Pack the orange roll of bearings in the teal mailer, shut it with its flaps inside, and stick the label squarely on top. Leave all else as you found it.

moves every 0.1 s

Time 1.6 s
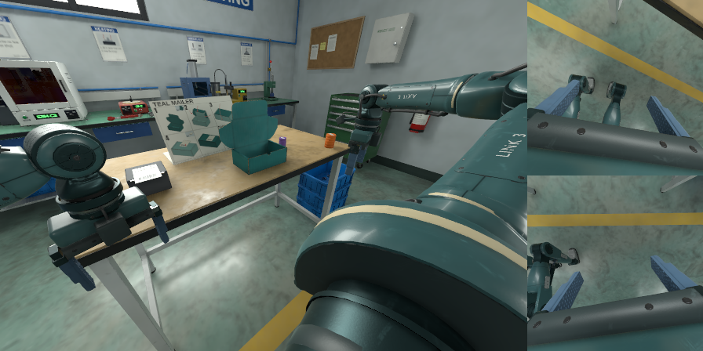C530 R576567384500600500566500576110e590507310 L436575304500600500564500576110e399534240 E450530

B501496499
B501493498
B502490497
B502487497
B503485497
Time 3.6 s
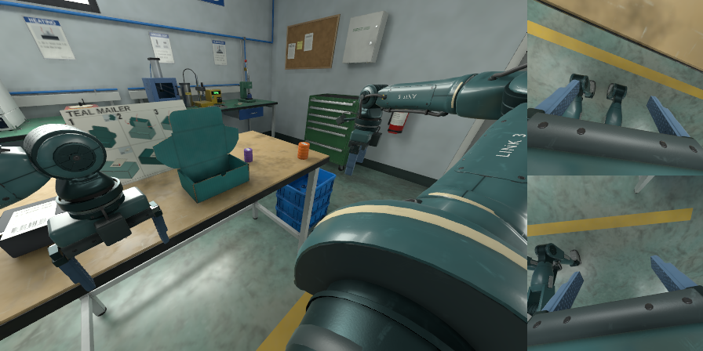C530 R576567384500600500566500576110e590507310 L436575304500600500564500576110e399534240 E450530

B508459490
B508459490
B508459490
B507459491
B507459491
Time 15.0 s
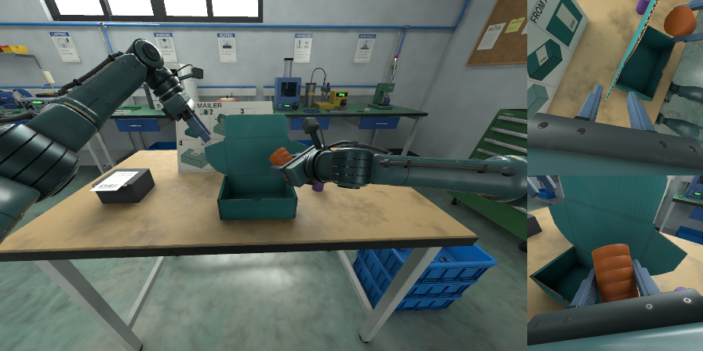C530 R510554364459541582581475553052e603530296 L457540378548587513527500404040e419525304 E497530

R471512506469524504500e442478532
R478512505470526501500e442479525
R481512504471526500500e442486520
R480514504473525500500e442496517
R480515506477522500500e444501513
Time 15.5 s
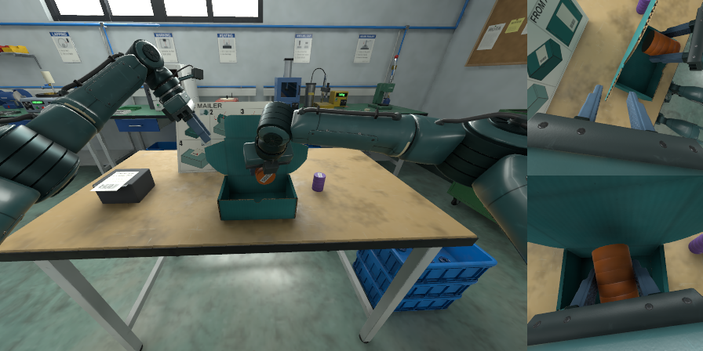C530 R498561367488577562598498521052e572523309 L457540378548587513527500404040e419525304 E497530

R486510505487514500500e465501506
hold
hold
hold
R500512501
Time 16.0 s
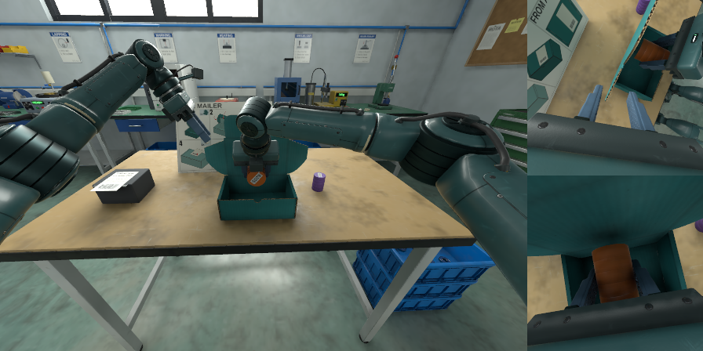C530 R493565369498587550600500504052e563523311 L457540378548587513527500404040e419525304 E497530

R500527502
R501536503
R501534503500500500500
R500530502e498513503
R499524501e498510502
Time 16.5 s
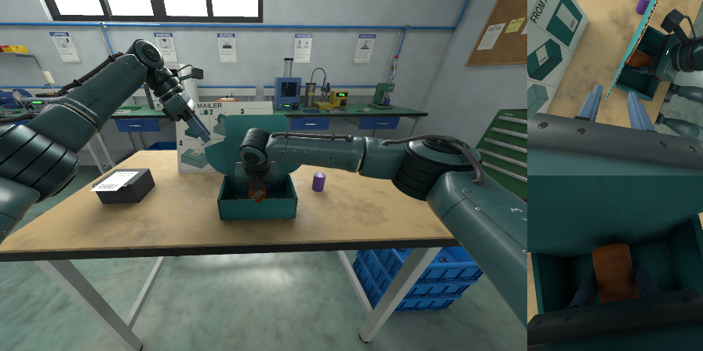C530 R494581370498587550600500504052e563532313 L457540378548587513527500404040e419525304 E497530

R500518500e500507501
R500513499
R500506499
R500503500500500500523
hold
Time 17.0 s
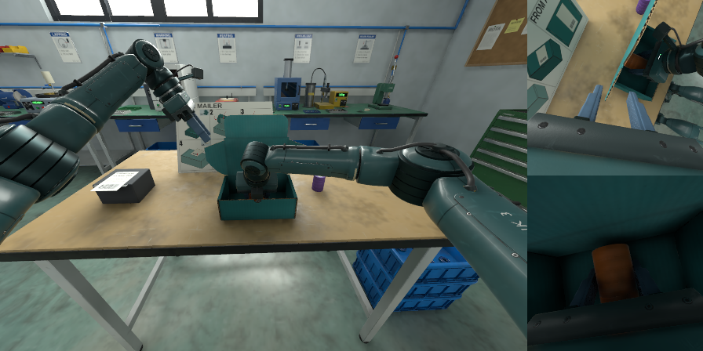C530 R493588371498587550600500504057e563534313 L457540378548587513527500404040e419525304 E497530

hold
hold
hold
hold
R500486500
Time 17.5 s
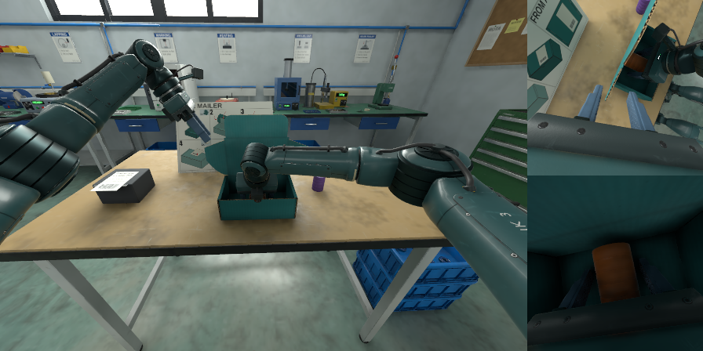C530 R494589371498587550600500504075e563534313 L457540378548587513527500404040e419525304 E497530

R500471500
R500462500
R502464500500499500500
R510466499500496500500
R520467498500493500495e523484493
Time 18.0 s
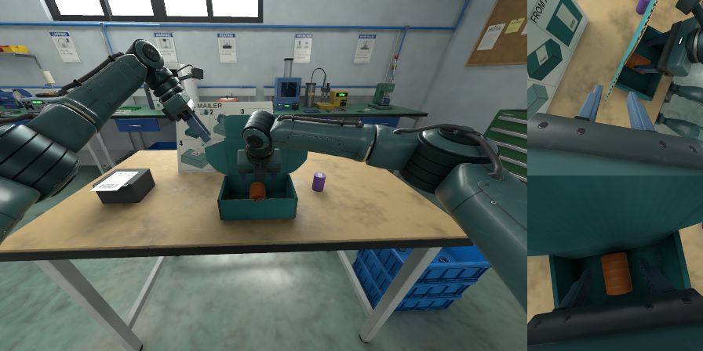C530 R496570370496586550600500508074e565527312 L457540378548587513527500404040e419525304 E497530

R531468496500488500500e537485489
R539469495500484500496
R543470497500481500500
R543470499499479500494
R541469502499475500500
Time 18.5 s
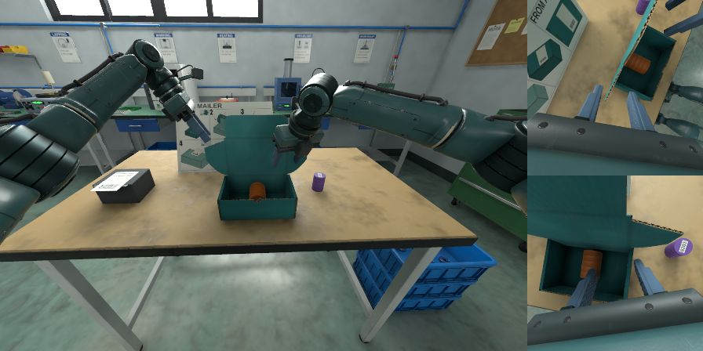C530 R517554368480587546592500540060e587523305 L457540378548587513527500404040e419525304 E497530

R539468505500471500492
R534470510500467500500
R527473513500465500493
R518479516500463499500e486497507
R510485517501462499495e473494512
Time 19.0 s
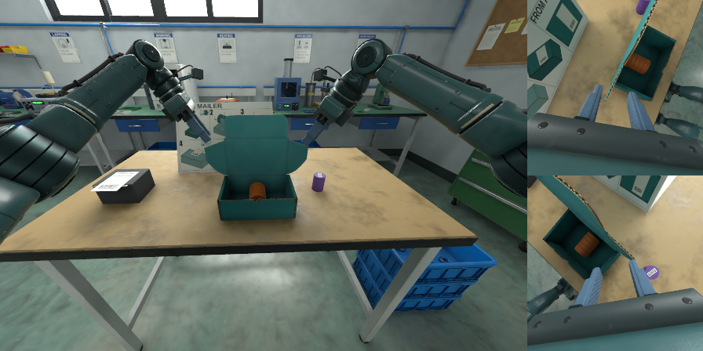C530 R531540375457587525552501586040e592525302 L457540378548587513527500404040e419526304 E497530

R500494518501467500500
R493503519501473500500
R492506516501481500500
R496504508
R500501502500498499500
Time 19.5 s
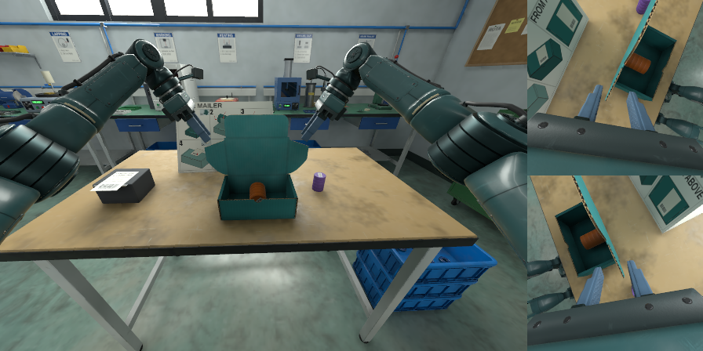C530 R529540381450586509518500598040e574522309 L457540378548587513527500404040e419525304 E497530

R501500501
hold
hold
R495510500501500500497 L505509500500500500497
R490519499501500500495 L510518500500500500494
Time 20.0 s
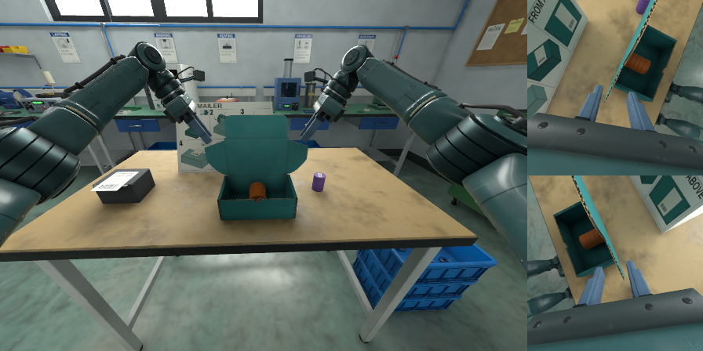C530 R528543381451587509518500598035e573523310 L458542378548587513527500404035e418526305 E497530

R489523500 L512523501
R489520500500500500495 L511521501500500500496
R490517500 L509517501
R492514501499500500470 L507514501500500500470e497507499
R496508501 L505508501e499501500
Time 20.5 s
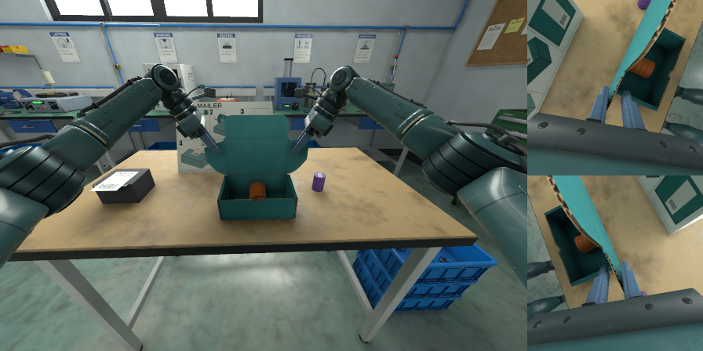C530 R523552381451587509518500598016e575529310 L463552379548587513527500404017e417533305 E497530

hold
hold
hold
hold
R501500500500502500500 L500500500500499500500
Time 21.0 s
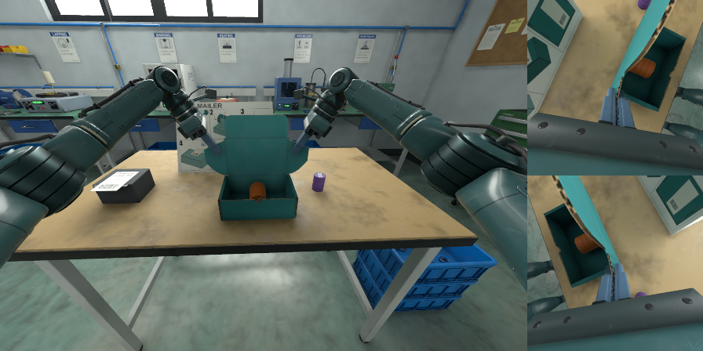C530 R523552381451587509518500598002e575529310 L464552379548587513527500404002e417533305 E497530

R500500499500509500500 L500500498500492499500
R500500497500516500500e522500492 L501500497500484499500
R499500496500520500500 L502500496501480499500
R499500496500521501500 L502500496501479499500
R498500495501521501500 L502500495501480499500
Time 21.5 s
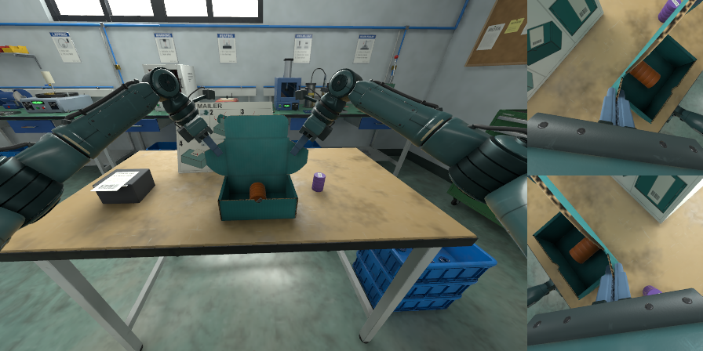C530 R522552380456586525547499588002e584530307 L464552377542586528554501416002e409535302 E497530

R498500495501521501500 L503500495501480499500
R498500495501520501500 L503500495502480499500
R498500495502520501500 L503501495502480499500
R497501494502520501500e508492494 L503501495503480499500
R497501494503520501500 L504501495503480499500
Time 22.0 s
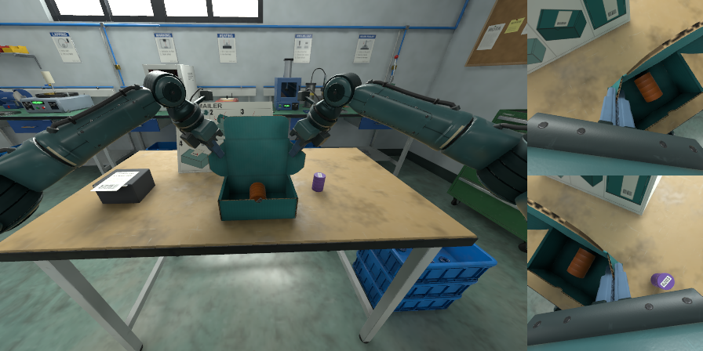C530 R521552378466584542573496568002e591528304 L465552375530584544579504438002e403536300 E497530

R497501494503520502500 L504501495504480498500
R496501494503520502500 L504502495504480498500
R496502494504519502500 L504502495504481498500e498496498
R496502494504519503500 L504502494505481497500
R496502493505519503500 L505503494505481497500
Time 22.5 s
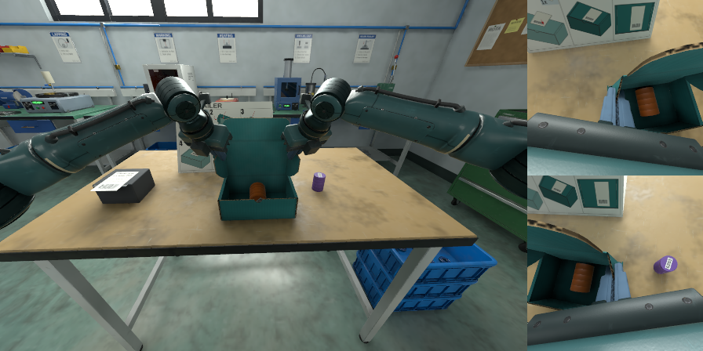C530 R520553375481578559593495537002e592525302 L467553372514579560596505471002e401535299 E497530

R495503493505518504500 L505503494506482497500
R495504493507517504500 L505504493507483496500
R495505492508516504500 L505505492509484496500
R496506490511513504500e498499501 L504507491512487496500
R497508489514510504500e501502500 L504508490514491497500
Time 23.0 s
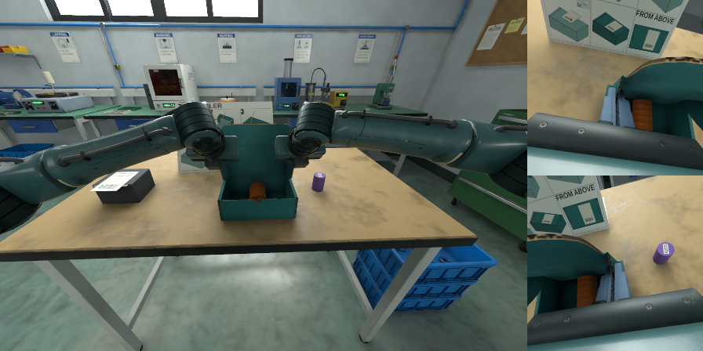C530 R519555370497564577600500504002e591524303 L469555368497564577600500504002e403536300 E497530

R497510488516506503500 L503510489516494498500
R498512489517504502500 L502512489517496499500
R498513488517501502500 L502513489517498500500
R499516488517500501500e502510502 L502515488517500500500e494515497
R499519488515499500500e500516503 L502518488515501500500e496515496
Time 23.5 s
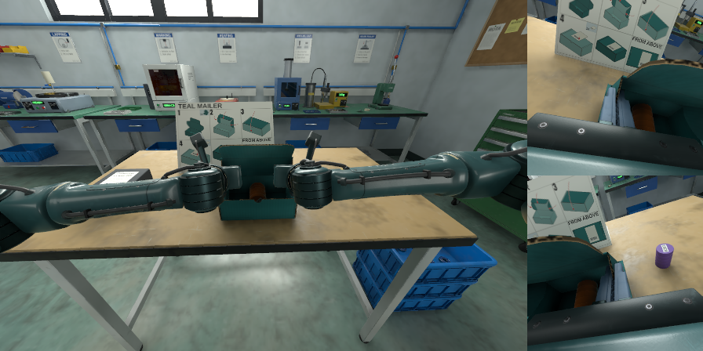C530 R518560365499532595600504500002e592529303 L469560362493533594600496509002e400544298 E497530

R499523488511499500500 L502522488512502501500
R499528489506498499500 L502527490507503502500
R499530491501497498500 L501529491501503502500
R499523494498497498500 L501522495498502502500
R499514497496498498513 L501512498497502501513
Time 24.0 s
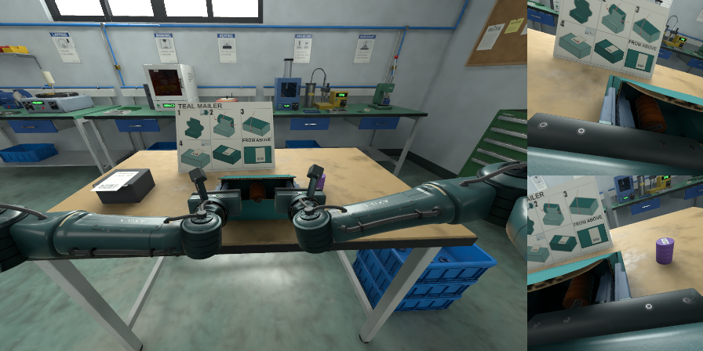C530 R519568361497519598600503503003e592538305 L469569359495519598600498506002e398552297 E497530

hold
R499505500
hold
hold
hold
hold
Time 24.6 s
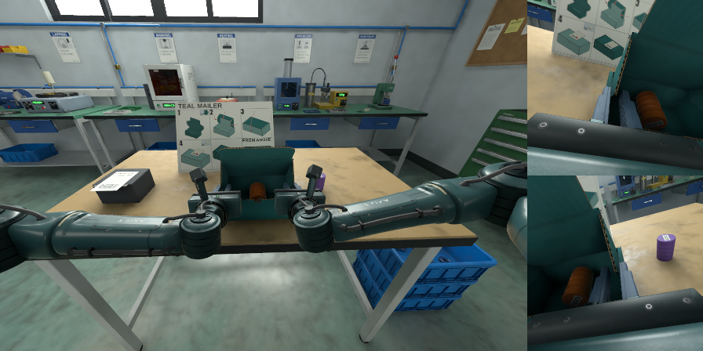C530 R518570361496522597600502504016e593538305 L470570358496522597600498505016e398552296 E497530

R501497487e502496499 L500496487
R502492474500500500504e501494499 L501491474499500500504e498495500
R503487467500501500500e501493499 L501488468500501500500e497494499
R505484470499502502510e502493498 L501489472500504499500e492494495
R511475479497504507500e508489493 L498492481500513498500e471494480
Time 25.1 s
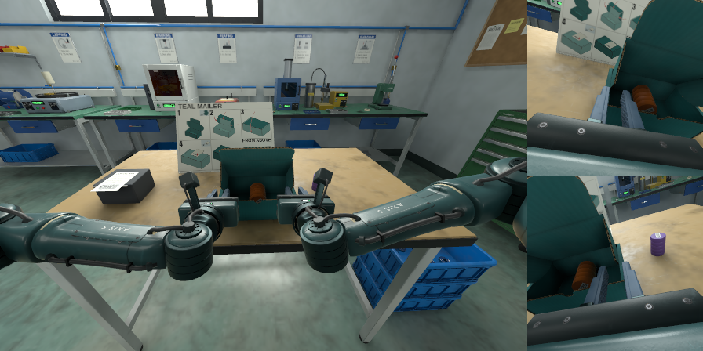C530 R519566348496523597600503503027e594536304 L470566347499523597600498502020e396550295 E497530

R517463489496508512508 L496491489501523496500e452492459
R517459498496511514500 L489491493503528496500e443491440
R514460504496512515500 L483489495505529498503
R511461510494514517508 L480485497508528501504
R506461514492516519500 L479480501511528503500
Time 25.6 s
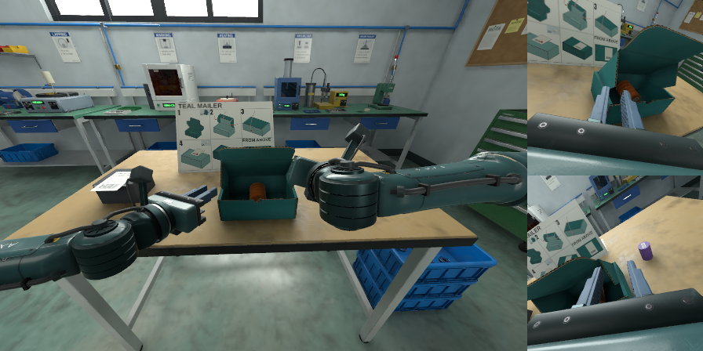C530 R527545348508532595594528483043e598528300 L464560343543516589590496457020e371546266 E497530

R500462517490518521508e480483508 L479476505515528506506
R494466519487520523500e474475508 L482474508518529508500
R488471519484521524506e470465504 L488473511520529510500
R481480518482520524500e467463501 L495475512520529511500
R476486516480519524503e464469501 L502476512520529511504
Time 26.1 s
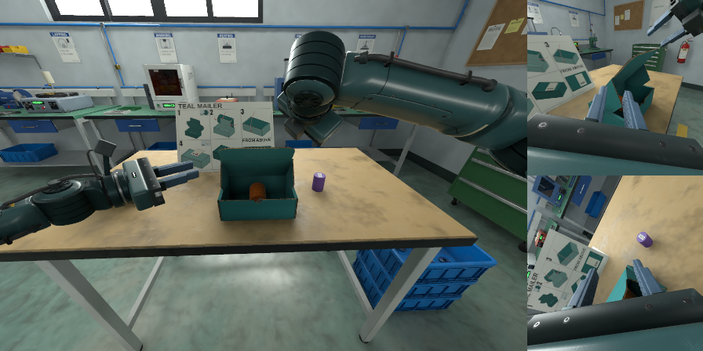C530 R523529357520560577563552443057e584514303 L456547348581502559556528422026e367546255 E497530

R473493514478519524500e461480504 L508479511520529511500
R469498512477518523500e458487505 L513482510519529510500
R465503510477518523500e455495507 L520487508517528509500
R461507509478517521500e452502508 L521491506514524507500
R456512508480515518500 L514496503508514503500
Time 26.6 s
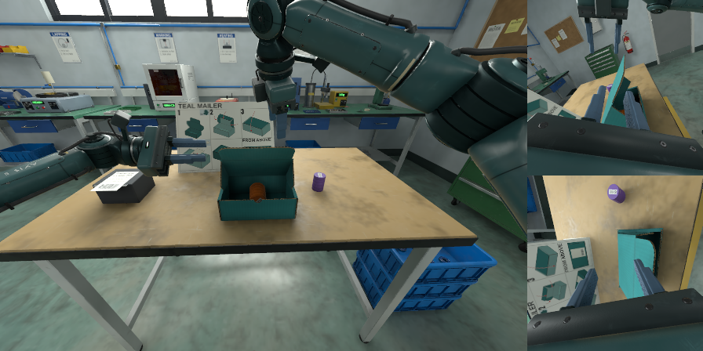C530 R505528363507591540518538409060e560508306 L464539352599506513507560420030e378545278 E497530

R458514506484511513500
R474509503492506507500 L499500499500500500500
hold
R502499501501500501500
hold
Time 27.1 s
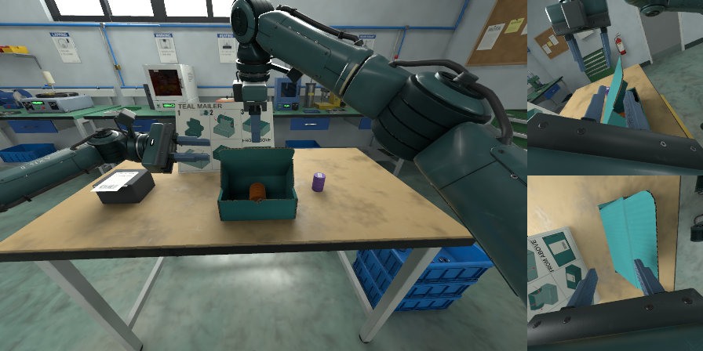C530 R494532364499597526504526403060e547511307 L465539353599507510503562421030e379545280 E497530

L503501500
L512502499501500500500
L521504498502501500497
L525504498503501500500
L524504498503500500497
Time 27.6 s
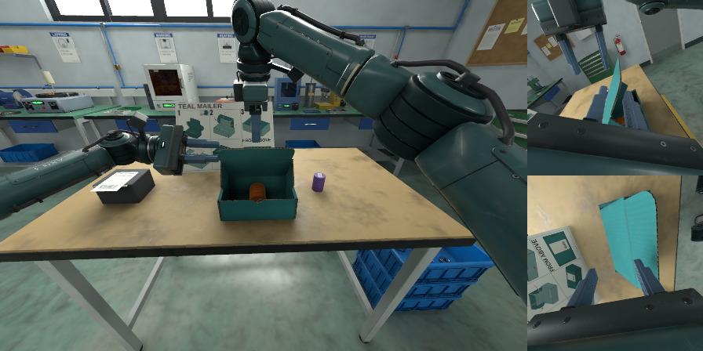C530 R494532364499597526504526403060e547511307 L472540352599507509503564423027e381546282 E497530

L520503499
L515502500501500500476
L508501501500500500500
hold
hold
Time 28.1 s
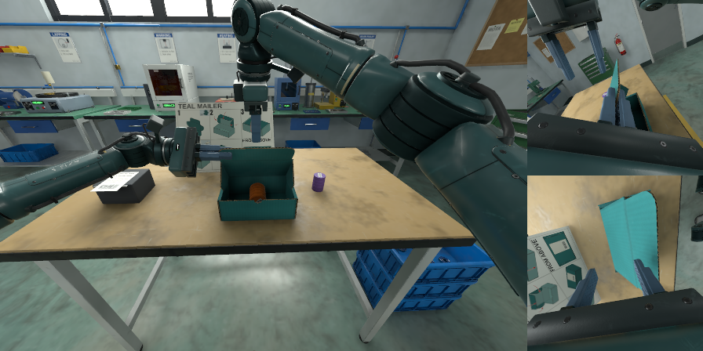C530 R494532364499597526504526404060e547511307 L479541352599506510503565424003e383546285 E497530

L500501498503500500500
L500504496513500501500
L500506494523500501500
L500508494527500501500
L500508495527500501500
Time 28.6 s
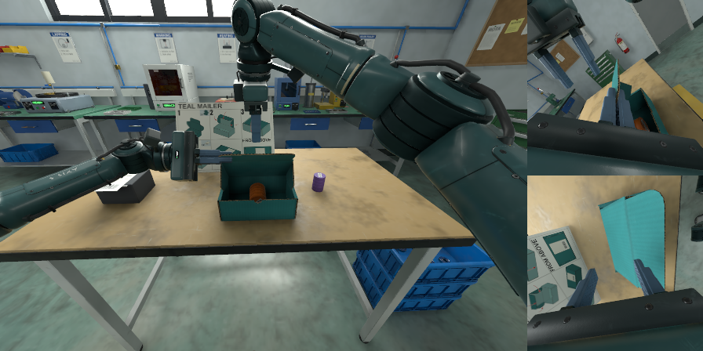C530 R494532364499597526504526404060e547511307 L479543350599505511503580440002e382551283 E497530

L500509496528500501500
L500509497528500501500
L500509498528500501500
L500509499528500501500
L500509501528500501500
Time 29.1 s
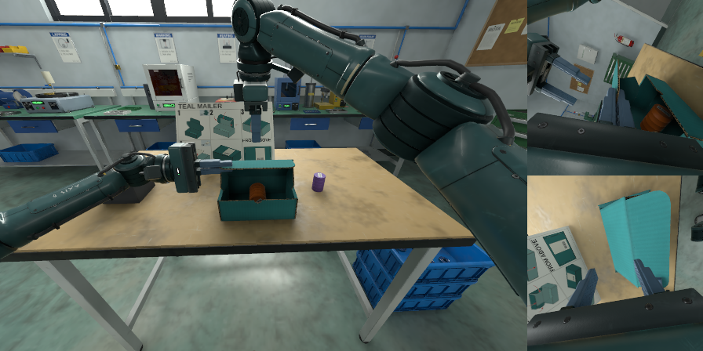C530 R494532364499597526504526404060e547511307 L479548348599501513500600490002e382559280 E497530

R500503499499500500500 L500510501528500501500
R500513496498500500500 L500510502528500501500
R501522493497500500500 L500509503528500501500
R501526492496500500500 L500509504528500501500
R501526492495500500500 L500508505528500500500
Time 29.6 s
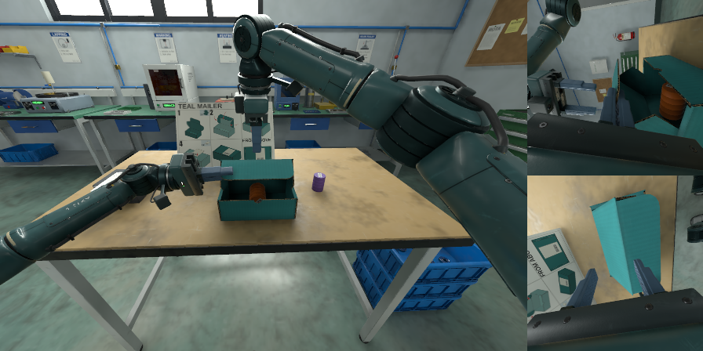C530 R494540362499598522504522403060e551515309 L479553349599497512498592539002e385568280 E497530

R501526491495500500500 L500508505528500500500
R502526491496500500500e510512505 L500507505524500500500
R501526491496500500500e509511504 L500504503514500500500
R501522492496501499500 L500501501505500500510
R501513495 L500499500501500499506
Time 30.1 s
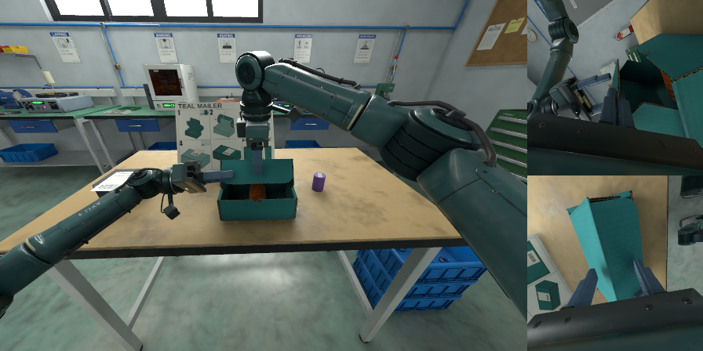C530 R495552358499599515504515401060e555522311 L479556351599495510497575566002e388573281 E497530

R501504499499500500500 L500499499500500499506
R500501501 L500500499
L496500499
L482500498e490495492
L471503498503500502505
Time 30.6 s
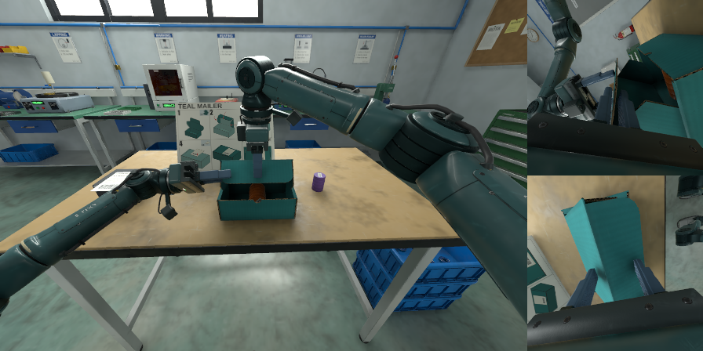C530 R495554357499599513504513401060e555522312 L476555350599494510498575567012e386572280 E497530

L473508500513502506500
L484512503523505510507
L495516507533507514500
L501520509539507517507
L503521510541507518500
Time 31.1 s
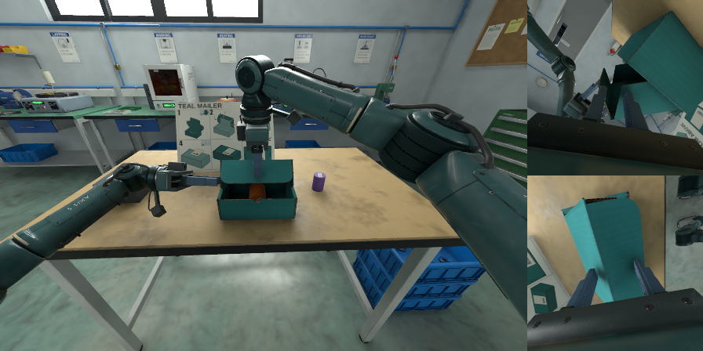C530 R495554357500599513504513401060e555522312 L468561352600508504493543590028e387570282 E497530

L503521509535506516503
L504522507522504510500
L504520503510502505500
L503512501
L502504500
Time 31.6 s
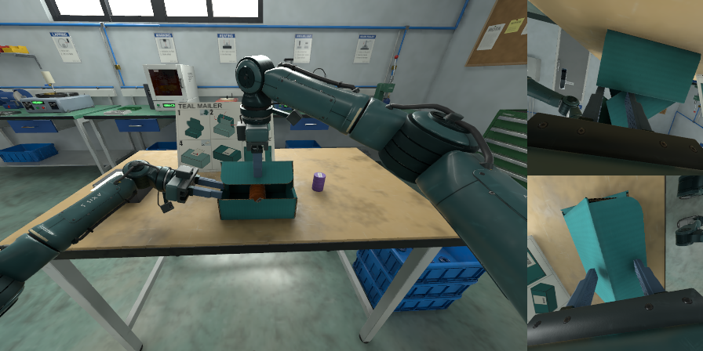C530 R495554357500599513504513401060e555522312 L469571355597526503497500600034e390571285 E497530

hold
hold
L501505500
R500502502500500500495 L501506500
R500505506
R499509511501501500492
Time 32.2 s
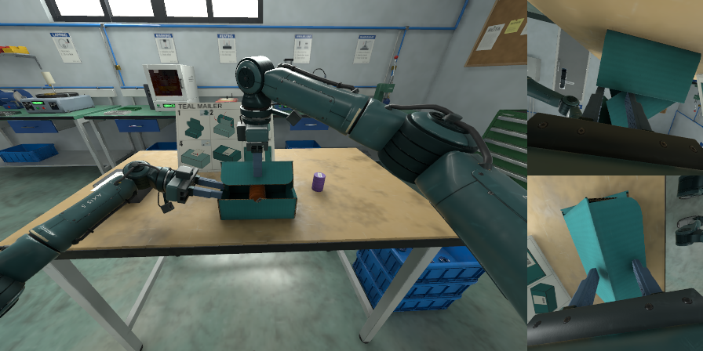C530 R495554358500599513504513401055e555523312 L469571355597525504496499600034e390571285 E497530

R499512513503501500500
R499514510504501500500
R499516505506500500500
R500517500507500501500
R500518498508500501500
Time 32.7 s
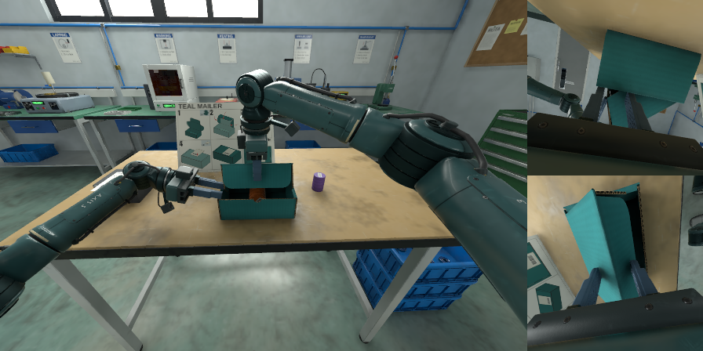C530 R494560361499598522502522402048e558526313 L469571355597525504496499600034e390571285 E497530

R500519498508500500503
R500520498509500500500
R501519497509500500504
R501516497506500500500e509503500
R501513497 L500504500
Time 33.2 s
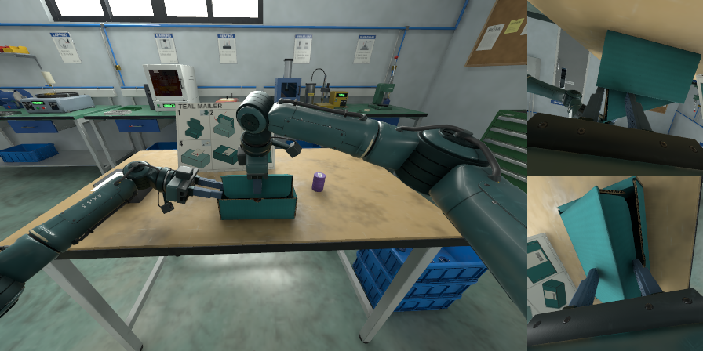C530 R494566359499593537502538407055e565528313 L469571355597525504496500600034e390571285 E497530

R501510496493500499500 L490495501
R501508494485500499515 L477485502500501501500
R501506490482500499500 L466478502503500501500
R500505487484500499510 L463479499505499503500
R500509487490500499500 L457484495510497506500
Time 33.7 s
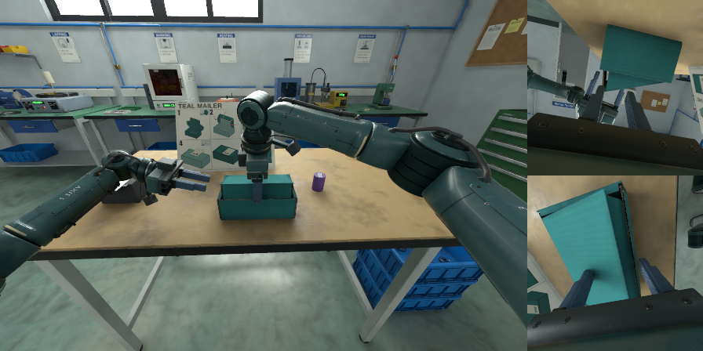C530 R495569355499598519502519402075e562530313 L457564355596528505496496600034e386566282 E497530

R500514489495500500500 L451489492514495509503e474484475
R500516492497500500500 L449493491517495510500e473485469
R500514496498500500482 L448493492518495510500
R500501498 L447495493518494510500
R500485499499499500464 L447495493518494511500
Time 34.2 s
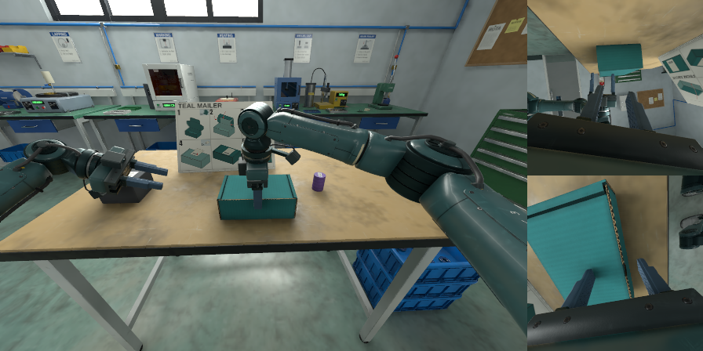C530 R495574352499599515502515401069e562532313 L433559351590539522491469595037e373559266 E497530

R500474499 L447496495518494511500
R500472500500500500464 L446497496519494511500
R500473500e496483497 L445498497520494511503
R499476500 L445498498520493512500
R500485500 L445499500520493512500
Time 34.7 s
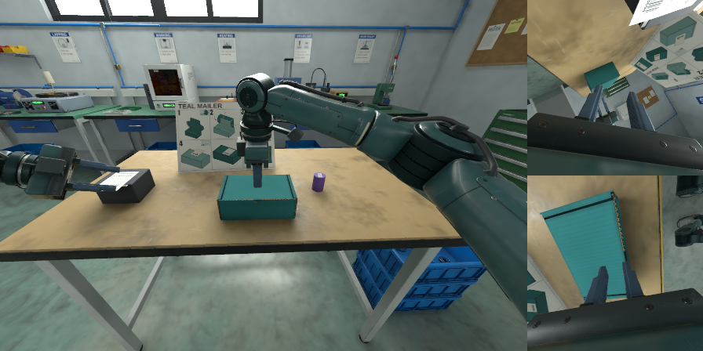C530 R495560352499599514502514401020e560525312 L401558349575544549491433574040e366554250 E497530

R500495500 L445501501521493512500
L445503502519494511500
L449504502516495509500
L468503502509497505500
L488502501
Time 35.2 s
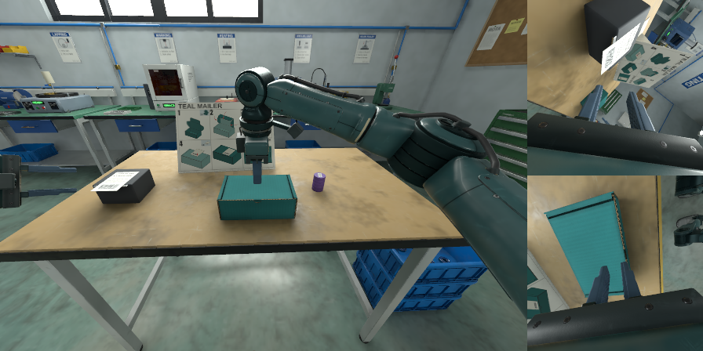C530 R495559352499599514502514401020e560525312 L376559349563538568498414551040e364550242 E497530

hold
L501500500500500501500
hold
L500502501
L501513504
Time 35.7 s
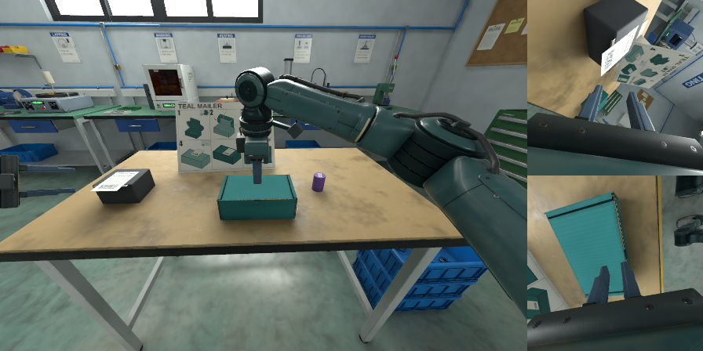C530 R495559352499599514502514401020e560525312 L375559350562539568499413550040e364551242 E497530

L503524508
L504528512500499499500
L505524514
L506516518
L508508521
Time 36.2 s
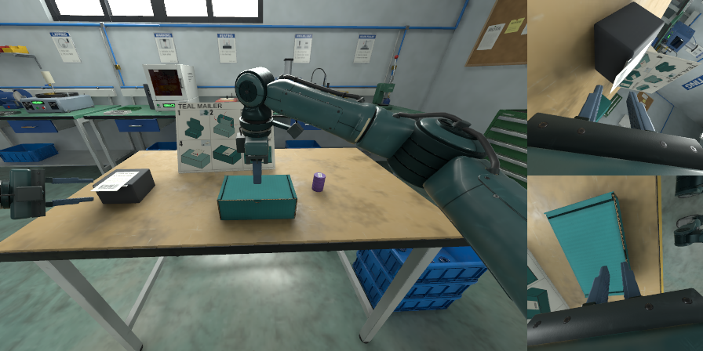C530 R495559352499599514502514401020e560525312 L378570356562538569498413550040e366557247 E497530

L508503520
L507500516500500500487
hold
L501498502500499501473
L500497499
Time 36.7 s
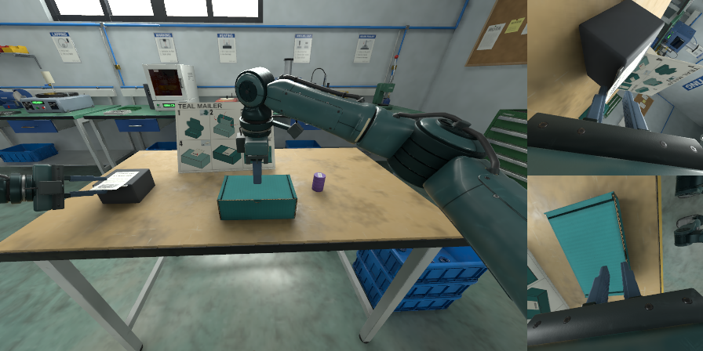C530 R495559352499599514502514401020e560525312 L380571362562538568498413550026e368560253 E497530

L500497498500500500478
L500497498
L500497498
hold
L500497498
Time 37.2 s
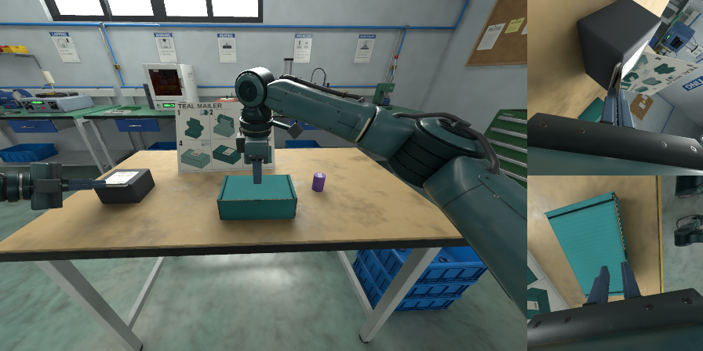C530 R495559352499599514502514401020e560525312 L380570362562538569498413550000e367559253 E497530

L500489497e498492497
L499478495
L500471492
L501467489
L501463485
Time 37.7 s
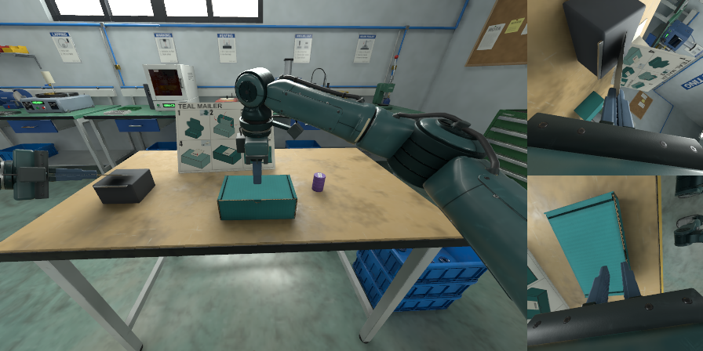C530 R495559352499599514502514401020e560525312 L381558359562539569498413550000e366554250 E497530

L500464484
L500477489
hold
hold
hold
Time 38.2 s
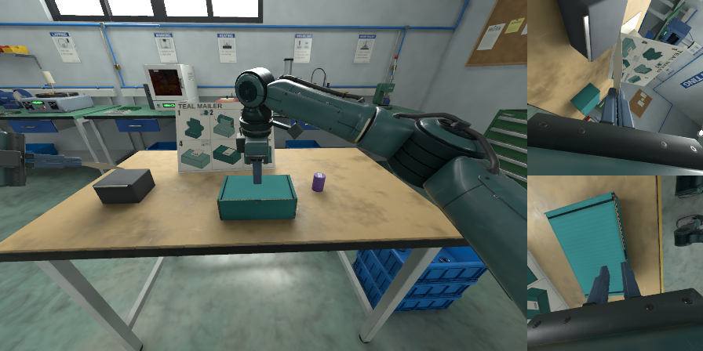C530 R495559352499599514502514401020e560525312 L381548354562538569498413550000e365551247 E497530

R513500515500500500491 L523499501
R526501530500500500486 L546499502
R534503537 L558499502
R532503536500500500494 L557499501
R531504536 L556500501
